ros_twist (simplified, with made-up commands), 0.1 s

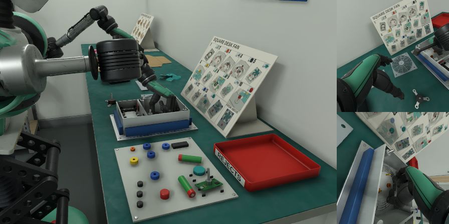R 540 -47 19, -16 -35 -92, 92 -40 -1, 12, tips 17 27 107, 18 67 107, 6 43 74, -10 40 66, -22 39 60. L 470 244 170, -3 -30 -95, -100 10 0, 96, tips 15 12 123, 21 -106 124, 4 -106 125, -12 -107 122, -28 -104 102. Base. Camera 288 -856 433, 29 86 -42, 95 -31 2

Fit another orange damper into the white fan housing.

right_twist: {linear: {x: 0.001, y: -0.001, z: -0.038}, angular: {x: 0.00, y: 0.00, z: 0.00}}
right_gripper: {position: 0.012}
right_thumb: {thumb_x: 0.000, thumb_y: 0.000, thumb_z: 0.000}
right_index: {index_x: 0.000, index_y: 0.000, index_z: 0.000}
right_middle: {middle_x: 0.000, middle_y: 0.000, middle_z: 0.000}
right_ring: {ring_x: 0.000, ring_y: 0.000, ring_z: 0.000}
right_little: {little_x: 0.000, little_y: 0.000, little_z: 0.000}
left_twist: {linear: {x: 0.000, y: 0.000, z: 0.000}, angular: {x: 0.00, y: 0.00, z: 0.00}}
left_gripper: {position: 0.096}
left_thumb: {thumb_x: 0.000, thumb_y: 0.000, thumb_z: 0.000}
left_index: {index_x: 0.000, index_y: 0.000, index_z: 0.000}
left_middle: {middle_x: 0.000, middle_y: 0.000, middle_z: 0.000}
left_ring: {ring_x: 0.000, ring_y: 0.000, ring_z: 0.000}
left_little: {little_x: 0.000, little_y: 0.000, little_z: 0.000}
cmd_vel: {linear: {x: 0.000, y: 0.000}, angular: {z: 0.00}}
